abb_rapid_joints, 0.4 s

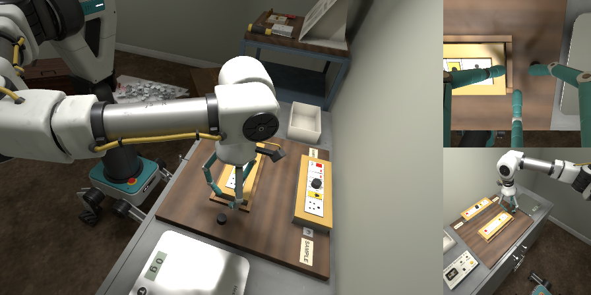R joints 93 45 -83 75 -94 94 -33, 642 -250 91, 0 1 -100, -45 -89 -1, 37, tips 0 -25 199, 22 13 199, -21 12 199. Torso joints 269. Camera 720 -574 560, -23 69 -69, 93 37 6
MoveAbsJ [92.7,45.2,-82.7,75.1,-93.7,93.8,-33.4], vmax, fine, tool0;
g_MoveTo 37.0;
Set_thumb [0.0,-25.2,198.9];
Set_index [21.5,12.5,198.9];
Set_middle [-21.2,12.4,199.0];
Set_torso [269.0];

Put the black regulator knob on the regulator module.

MoveAbsJ [90.7,48.0,-82.9,74.2,-94.5,91.9,-37.1], vmax, fine, tool0;
g_MoveTo 40.1;
Set_thumb [0.0,-27.1,199.3];
Set_index [23.2,13.0,199.5];
Set_middle [-23.2,12.9,199.6];
